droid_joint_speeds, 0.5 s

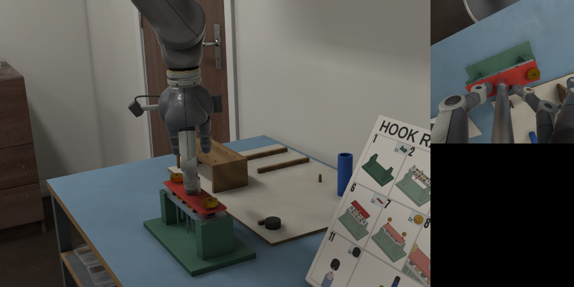R joints 34 26 11 119 -19 41 -88, 482 -197 137, 1 0 -100, 50 86 0, 40, tips 0 -33 176, 30 125 157, 0 30 178, -30 125 157. Torso joints 773. Base. Camera -24 -1138 540, 49 82 -31, 85 -53 -5

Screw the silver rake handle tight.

[0.00, 0.00, 0.00, 0.00, 0.00, 0.00, 0.00, 0.91, 0.000, 0.020, 0.000, 0.000, 0.000, 0.000, 0.000, -0.016, 0.000, 0.000, 0.000, 0.000, 0.000, 0.000, 0.000, 0.000]
